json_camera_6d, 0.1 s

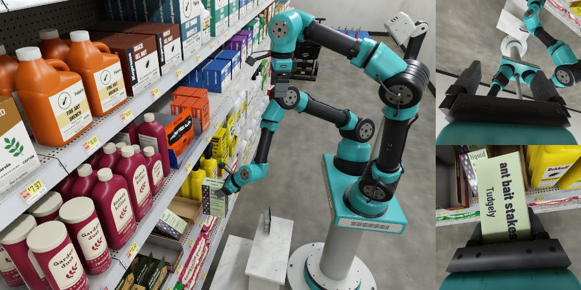R 14 219 1453, -68 47 56, 30 -52 80, 59. L 200 -191 981, 1 84 55, 4 -55 84, 94. Camera 1212, -1 -84 -54
{"right": {"position": [0.014, 0.219, 1.453], "rotation": [-0.667, -0.713, -0.216, 0.299, -0.522, 0.799], "gripper": 0.059}, "left": {"position": [0.200, -0.191, 0.981], "rotation": [-0.999, -0.008, 0.037, 0.036, -0.547, 0.836], "gripper": 0.094}}

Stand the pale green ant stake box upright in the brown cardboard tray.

{"right": {"position": [-0.001, 0.210, 1.468], "rotation": [-0.664, -0.715, -0.218, 0.299, -0.522, 0.799], "gripper": 0.057}, "left": {"position": [0.200, -0.191, 0.981], "rotation": [-0.999, -0.008, 0.038, 0.036, -0.547, 0.836], "gripper": 0.094}}
